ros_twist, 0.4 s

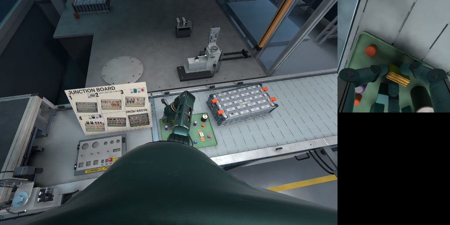R 496 -56 32, 0 0 -100, 5 -100 0, 25, tips 0 -21 152, 18 10 152, -18 10 152. Base. Camera 96 -5 843, 50 -4 -87, -8 -100 0

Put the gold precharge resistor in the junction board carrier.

twist: {linear: {x: 0.000, y: 0.000, z: -0.002}, angular: {x: 0.00, y: 0.00, z: 0.00}}
gripper: {position: 0.016}
thumb: {thumb_x: 0.000, thumb_y: 0.012, thumb_z: 0.000}
index: {index_x: -0.011, index_y: -0.005, index_z: 0.000}
middle: {middle_x: 0.011, middle_y: -0.005, middle_z: 0.000}
cmd_vel: {linear: {x: 0.000, y: 0.000}, angular: {z: 0.000}}
